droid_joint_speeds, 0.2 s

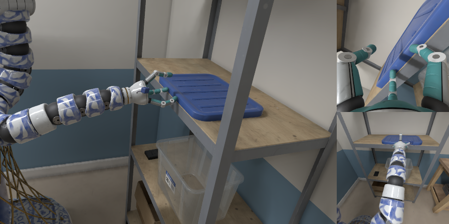R joints 51 1 32 35 87 -5 169, 636 -479 605, 99 1 15, 15 -1 -99, 83, tips 0 -50 147, 43 25 147, -43 25 147. Torso joints 705. Camera 245 -1353 972, 37 82 -44, 92 -36 11

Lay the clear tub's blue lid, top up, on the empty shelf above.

[-0.13, 0.02, -0.33, -0.02, -0.36, -0.18, -0.09, 0.41, 0.000, 0.000, 0.000, 0.000, 0.000, 0.000, 0.000, 0.000, 0.000, 0.002]
